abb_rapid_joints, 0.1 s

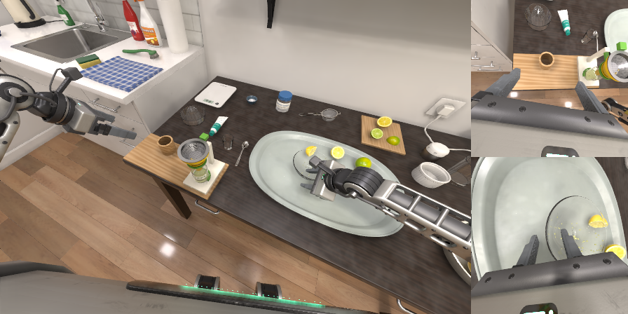R joints 23 54 -54 108 -146 46 -21, 447 -211 48, 52 26 -81, 84 -32 43, 45. L joints 4 54 13 106 -107 80 -24, 456 388 226, 51 -32 -80, -53 -85 0, 110. Torso joints 449. Base. Head 6 52. Camera 115 8 565, 61 7 -79, 11 -99 0
T_ROB_R: MoveAbsJ [22.7,54.4,-54.0,108.4,-145.6,46.2,-21.3], vmax, fine, tool0;
T_ROB_R: g_MoveTo 44.9;
T_ROB_L: MoveAbsJ [4.4,54.2,13.1,106.1,-107.0,80.5,-23.8], vmax, fine, tool0;
T_ROB_L: g_MoveTo 109.9;
Set_torso [449.4];
Set_base [0.0,0.0,0.0];
Set_head [6.1,52.1];

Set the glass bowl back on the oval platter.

T_ROB_R: MoveAbsJ [21.8,58.7,-52.6,114.2,-144.5,47.8,-19.6], vmax, fine, tool0;
T_ROB_R: g_MoveTo 84.9;
T_ROB_L: g_MoveTo 110.0;
